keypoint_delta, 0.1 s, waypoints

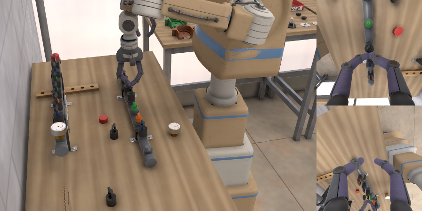R -58 659 1523, 0 100 0, 99 -1 -13, 24, tips 0 -21 146, 0 20 147. L -96 717 1208, 0 100 0, -97 0 -24, 0, tips 0 6 144, 0 -5 144. Base. Camera 840, 0 56 83, 100 -1 0

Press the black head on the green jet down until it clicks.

R500500499500500501500500501t500499500i500500500 L500500500500500499501500499t500501500i500499500 B500500500
